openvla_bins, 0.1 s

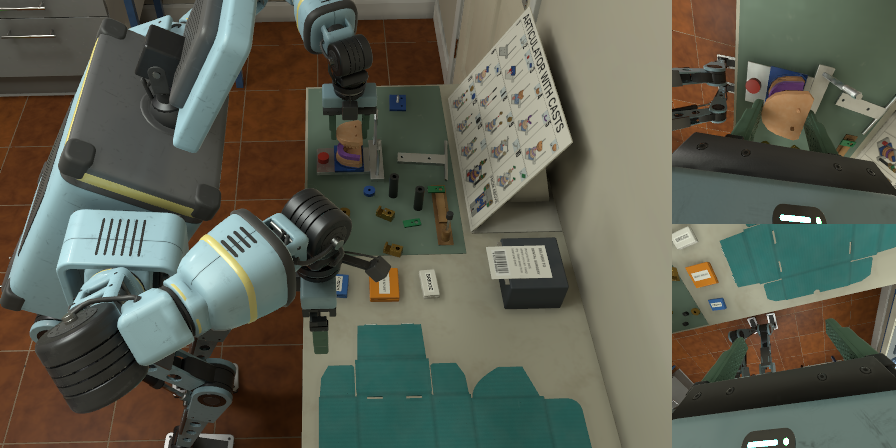R -23 131 1088, 1 63 78, 2 78 -63, 110. L 28 -199 1585, 1 63 78, 100 -2 1, 56. Base. Camera 1206, -1 -63 -78

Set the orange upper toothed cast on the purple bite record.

128 128 128 128 128 128 255 128 130 130 128 128 128 107 128 128 128
